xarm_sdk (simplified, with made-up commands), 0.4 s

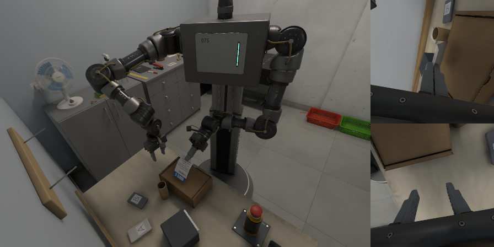R 401 -250 137, 3 -1 -100, 94 -34 3, 51. L 403 -81 172, 85 -31 -42, -40 14 -91, 0. Base. Camera 907 176 831, -71 -35 -62, -37 92 -10
right.set_servo_cartesian([400.8, -250.1, 137.4, 178.3, -0.2, 70.4])
right.set_gripper_position(392)
left.set_servo_cartesian([403.2, -81.4, 172.4, -114.9, 0.1, -109.8])
left.set_gripper_position(0)
base.move(0.0, 0.0, 0.0)

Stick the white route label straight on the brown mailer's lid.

right.set_servo_cartesian([402.1, -250.4, 136.5, 178.4, -0.1, 70.4])
left.set_servo_cartesian([405.4, -81.8, 171.2, -114.9, 0.1, -109.3])
left.set_gripper_position(3)
